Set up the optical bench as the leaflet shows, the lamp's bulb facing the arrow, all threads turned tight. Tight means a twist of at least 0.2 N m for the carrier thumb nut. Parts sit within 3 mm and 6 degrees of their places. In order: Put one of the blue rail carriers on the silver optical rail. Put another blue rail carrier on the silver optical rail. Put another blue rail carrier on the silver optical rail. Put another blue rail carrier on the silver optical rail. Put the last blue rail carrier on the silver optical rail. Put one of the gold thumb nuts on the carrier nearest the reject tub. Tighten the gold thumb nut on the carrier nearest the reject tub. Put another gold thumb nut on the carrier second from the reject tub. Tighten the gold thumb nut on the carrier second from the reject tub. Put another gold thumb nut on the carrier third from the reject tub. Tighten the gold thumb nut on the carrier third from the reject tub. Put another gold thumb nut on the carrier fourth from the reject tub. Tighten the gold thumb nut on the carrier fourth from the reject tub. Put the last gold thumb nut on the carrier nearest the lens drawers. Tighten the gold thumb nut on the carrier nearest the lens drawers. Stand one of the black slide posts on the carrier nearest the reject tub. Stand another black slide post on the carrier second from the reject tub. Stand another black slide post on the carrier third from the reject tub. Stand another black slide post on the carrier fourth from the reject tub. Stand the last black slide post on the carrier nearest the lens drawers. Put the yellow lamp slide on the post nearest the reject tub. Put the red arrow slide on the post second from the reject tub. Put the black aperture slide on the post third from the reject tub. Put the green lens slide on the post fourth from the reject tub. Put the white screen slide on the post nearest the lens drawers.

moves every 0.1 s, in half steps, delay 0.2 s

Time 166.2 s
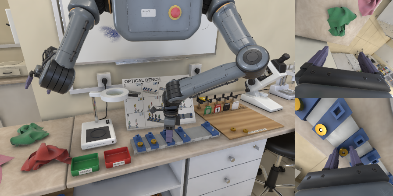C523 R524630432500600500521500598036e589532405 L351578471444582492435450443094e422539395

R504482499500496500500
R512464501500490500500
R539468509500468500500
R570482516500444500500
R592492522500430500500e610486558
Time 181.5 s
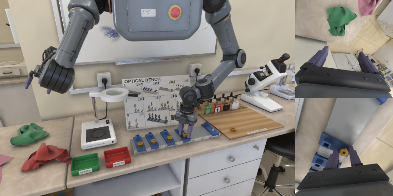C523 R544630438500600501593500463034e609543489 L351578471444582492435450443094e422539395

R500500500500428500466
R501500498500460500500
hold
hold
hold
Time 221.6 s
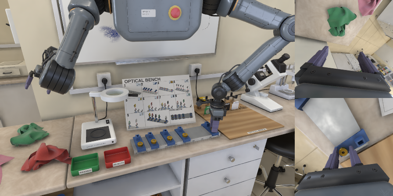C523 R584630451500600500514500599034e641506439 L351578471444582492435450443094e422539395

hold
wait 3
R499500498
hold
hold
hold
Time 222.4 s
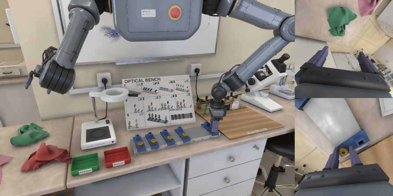C523 R584630450500600500514500599034e641506438 L351578471444582492435450443094e422539395

R500500500500470500500
R500500500500436500500
R499500502500412500500
R500500500500398500500
R500500500500392500500
R500500500500392500500
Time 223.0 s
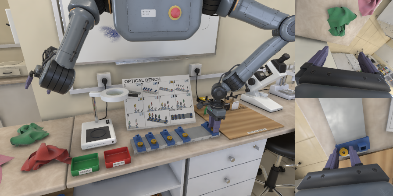C523 R584630450500600500462500593034e642506444 L351578471444582492435450443094e422539395

R500500500500392500500
R500500500500390500500e503504532
R500500500500390500500
R500500500500392500500
R499500498500392500500
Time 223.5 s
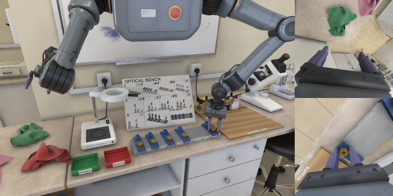C523 R584630450500600500401500514034e643507452 L351578471444582492435450443094e422539395

R500500500500390500500
R501500502500390500500
R500500500500392500500
R498500499500392500500
R500500500500390500500
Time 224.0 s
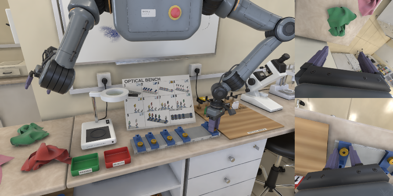C523 R584630451500600500438500421034e643508456 L351578471444582492435450443094e422539395

R500500500500390500500
R500500500500392500500
R500500500500392500500
R500500500500390500500
R500500500500390500500
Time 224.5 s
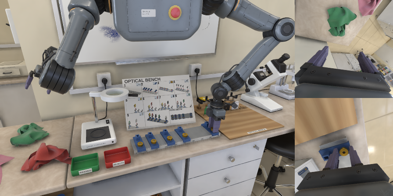C523 R584630450500600500537500407034e644508460 L351578471444582492435450443094e422539395

R500500500500392500500
R500500500500392500500
R500500500500390500500
R500500500500390500500
R500500500500392500500
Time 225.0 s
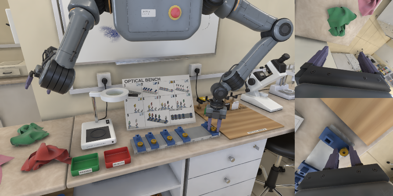C523 R584630450500600500599500486034e643509464 L351578471444582492435450443094e422539395

R500500500500392500500
R500500500500394500500
R500500500500406500500
R500500500500426500466
R500500500500458500500
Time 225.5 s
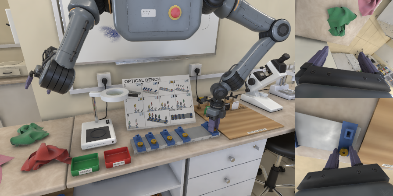C523 R584630451500600500563500577034e643510466 L351578471444582492435450443094e422539395

hold
hold
hold
R500500500500500500500
hold
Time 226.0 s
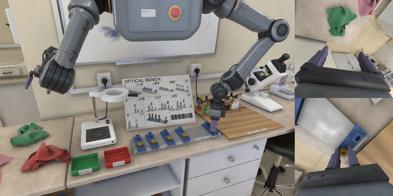C523 R584630450500600500541500591026e643510467 L351578471444582492435450443094e422539395

hold
R500500500500530500500
R500500500500564500500
R500500500500588500500
R500500500500602500500
R500500500500608500500
R500500500500610500500
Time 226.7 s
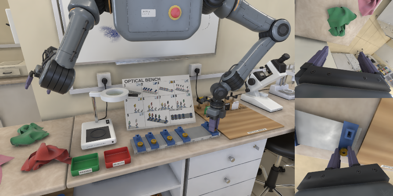C523 R584630450500600500586500550026e643509465 L351578471444582492435450443094e422539395

R500500500500608500500
R500500500500608500500
R500500500500610500500
R500500500500610500500
R500500500500608500500e500500494
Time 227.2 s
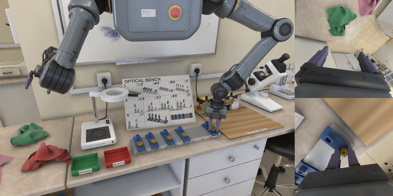C523 R584630450500600500587500450026e643509462 L351578471444582492435450443094e422539395

R500500500500608500500
R500500500500610500500
R500500500500610500500
R500500500500608500500
R500500500500608500500
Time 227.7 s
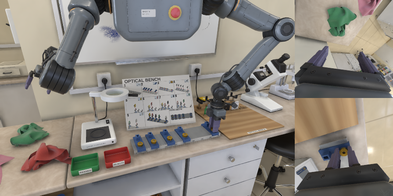C523 R584630450500600500500500400026e644508459 L351578471444582492435450443094e422539395

R500500500500610500500
R500500500500610500500
R499500502498610499500
R499500502498608499500
R499500502500608500500
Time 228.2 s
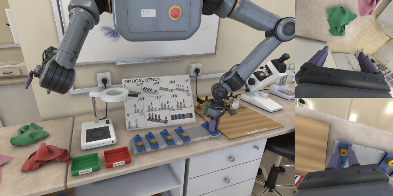C523 R584630450500600500413500450026e643508454 L351578471444582492435450443094e422539395

R499500502500610500500
R499500502500610500500
R499500502501610498500
R499500502501610498500e496500478
R499500502500608500500
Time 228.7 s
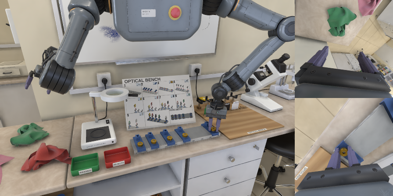C523 R584630450500600500413500550026e643507448 L351578471444582492435450443094e422539395

R500500500500608500500
R500500500500608500500
R500500500501594498500
R500500500501574498510
R500500500500542500509e496500491
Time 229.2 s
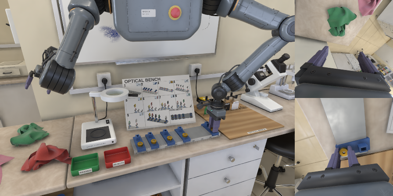C523 R584630450500600500495500600026e641506440 L351578471444582492435450443094e422539395

hold
hold
hold
R500500500500500500500
hold
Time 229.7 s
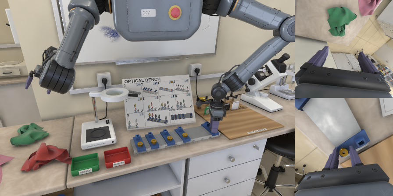C523 R584630450500600500513500599035e641506439 L351578471444582492435450443094e422539395

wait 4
R500500500500468500500
R500500500500432500500
R502500501500408500500
R500500500500394500500
R500500500500388500500
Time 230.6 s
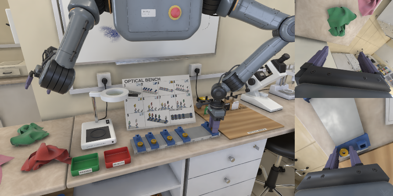C523 R584630450500600500480500598035e642506443 L351578471444582492435450443094e422539395

R500500500500386500500
R500500500500384500500
R500500500500386500500
R500500500500386500500
R500500500500386500500
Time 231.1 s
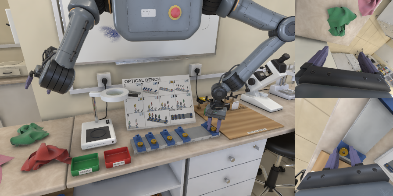C523 R584630450500600500404500528035e643507450 L351578471444582492435450443094e422539395

R500500500500386500500
R500500500500386500500
R500500500500384500500
R500500500500386500500
R500500500500386500500
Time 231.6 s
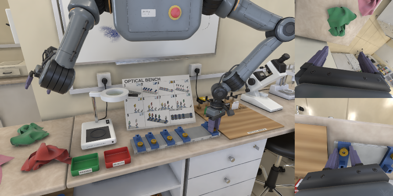C523 R584630450500600500424500435035e643508454 L351578471444582492435450443094e422539395

R500500500500386500500
R500500500500386500500
R500500500500384500500
R500500500500386500500
R500500500500386500500
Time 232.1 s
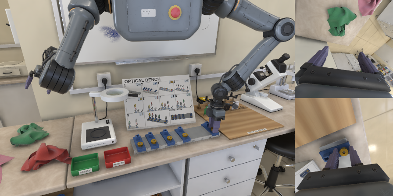C523 R584630450500600500533500406035e643508460 L351578471444582492435450443094e422539395

R500500500500386500500
R500500500500386500500
R500500500500386500500
R500500500500386500500
R500500500500384500500e498504520
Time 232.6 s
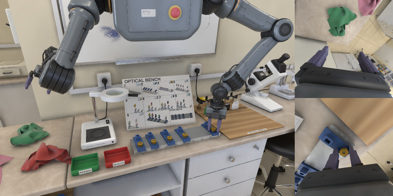C523 R584630450500600500599500486035e643509463 L351578471444582492435450443094e422539395

R500500500500388500500
R499500502500402500500
R500500500500422500466
R500500500500456500500
R500500500500486500500
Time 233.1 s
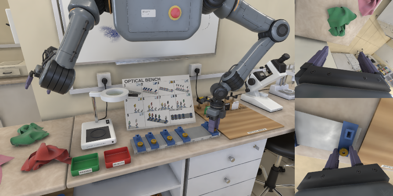C523 R584630451500600500564500577035e643510467 L351578471444582492435450443094e422539395

hold
hold
hold
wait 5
R501500502
hold
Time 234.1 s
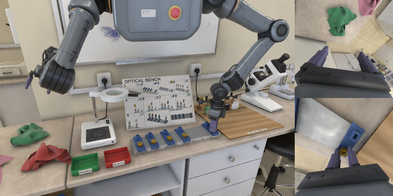C523 R584630450500600500554500584026e643510467 L351578471444582492435450443094e422539395

hold
R501500502500532500500
R501500502500566500500
R501500502500592500500
R501500502500608500500
R501500502500614500500
R501500502500616500500
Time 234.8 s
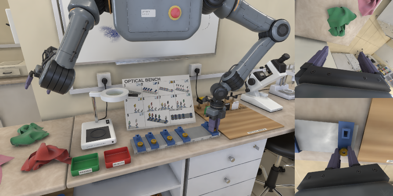C523 R584630450500600499594500535026e643509465 L351578471444582492435450443094e422539395

R501500502500616500500
R501500502501616498500
R501500502501614498500
R501500502501614498500
R501500502501616498500
